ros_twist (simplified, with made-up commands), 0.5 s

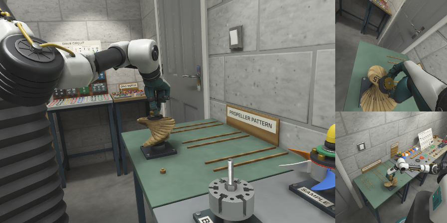R 400 -340 151, 0 0 -100, 89 45 0, 26, tips 4 27 123, 26 68 125, 10 68 125, -10 41 56, -22 42 51. Base. Camera -148 -867 322, 74 63 -22, 64 -77 -7

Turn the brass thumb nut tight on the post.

twist: {linear: {x: -0.001, y: -0.001, z: 0.001}, angular: {x: 0.00, y: -0.01, z: 1.68}}
gripper: {position: 0.038}
thumb: {thumb_x: 0.018, thumb_y: -0.008, thumb_z: 0.004}
index: {index_x: -0.004, index_y: 0.006, index_z: 0.000}
middle: {middle_x: -0.008, middle_y: 0.010, middle_z: 0.001}
ring: {ring_x: 0.001, ring_y: -0.004, ring_z: 0.015}
little: {little_x: 0.000, little_y: -0.005, little_z: 0.013}
cmd_vel: {linear: {x: 0.000, y: 0.001}, angular: {z: 0.001}}
